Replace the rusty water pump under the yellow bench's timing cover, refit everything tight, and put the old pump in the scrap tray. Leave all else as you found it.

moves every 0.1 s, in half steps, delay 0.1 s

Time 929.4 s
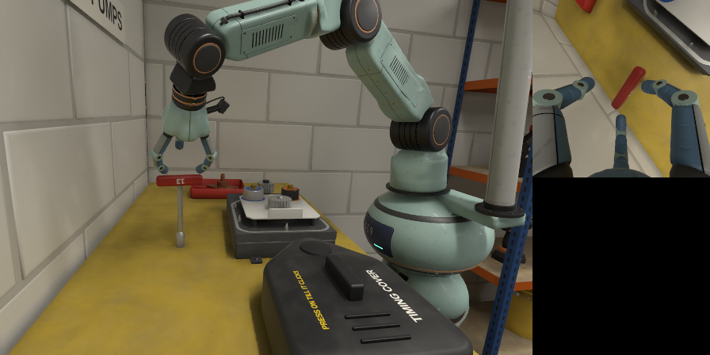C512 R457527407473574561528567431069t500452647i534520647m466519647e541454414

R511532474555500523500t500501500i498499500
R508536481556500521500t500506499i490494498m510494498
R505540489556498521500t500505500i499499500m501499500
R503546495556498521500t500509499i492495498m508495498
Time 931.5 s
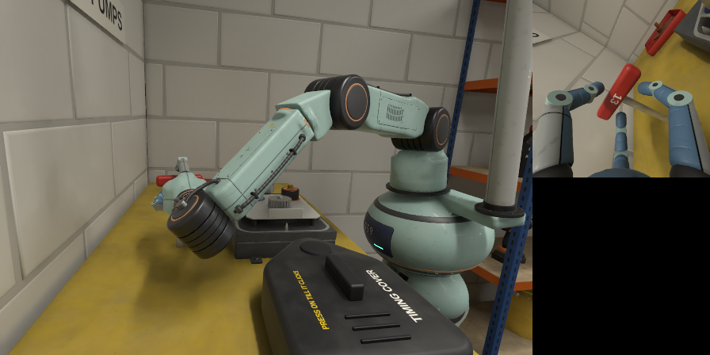C512 R455540411462500592501600500056t500464647i531518647m469518647e534492400

hold
Rt500504500i498499500m502499500
Rt500513500i489494500m511494500
Rt500513500
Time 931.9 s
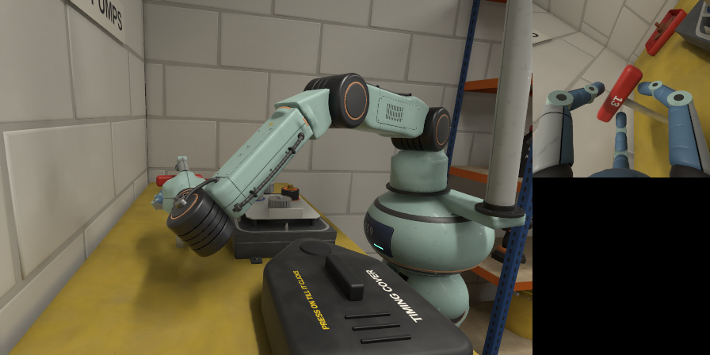C512 R455540412461500592501600500049t500468647i528516647m471517647e534492400

Rt500514500i489494500m511494500
Rt500505500i489493500m511493500
Rt500505497i496498498m504498498
Rt500514493i488492493m512492493
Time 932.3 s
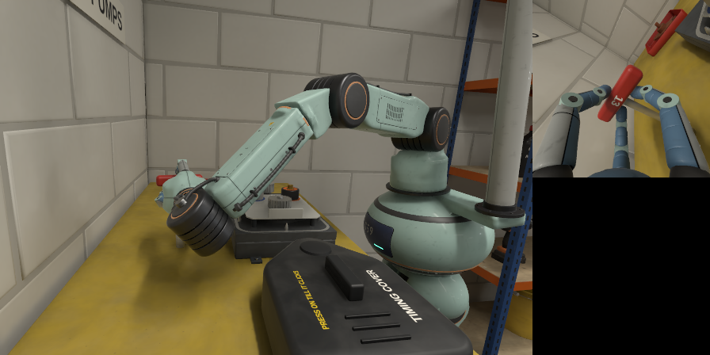C512 R455540411461500592500600500029t500475648i517511648m482511648e534492400

Rt500523488i481487486m519488486
Rt500525488i480486486m520486486
R500496500i485486489m514486490
R500486500i486485489m512486491
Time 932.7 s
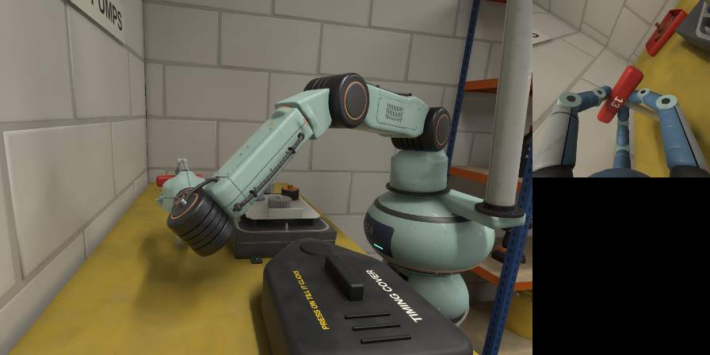C512 R455540412461500592501600501021t500477647i512511644m488511643e534492400

R500478500m511485491
R500474500t500522489i487483490m511484491
R500482500
R500492500
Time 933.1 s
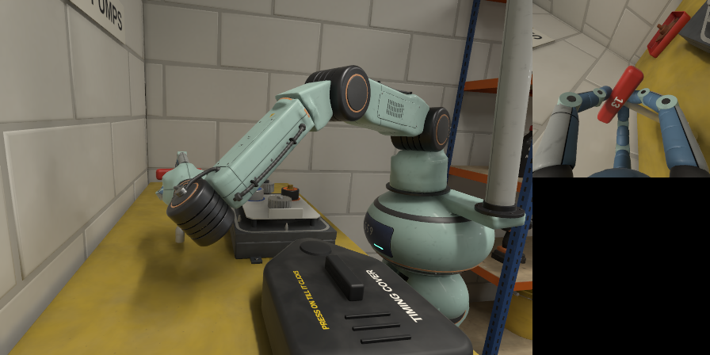C512 R455535412461500592501600500021t500477647i512511644m488511643e534488401

hold
Ri488483490m510483492
hold
R508494488489500498500i489482490m509483492
